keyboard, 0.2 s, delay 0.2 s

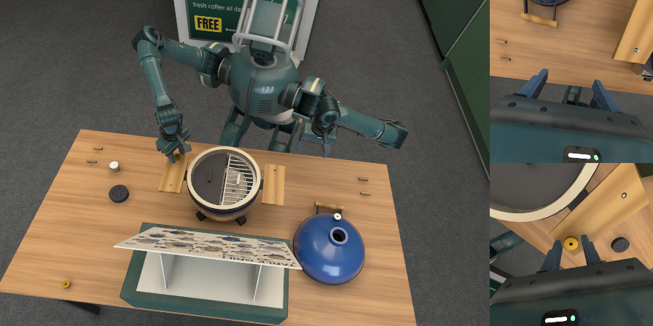R -192 909 630, 0 100 0, -59 0 -81, 38. L 289 877 645, 0 100 -1, -98 0 18, 85. Base. Camera 1879, 5 83 56, 100 -5 0

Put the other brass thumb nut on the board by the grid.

R> a2 r14 w7 q7
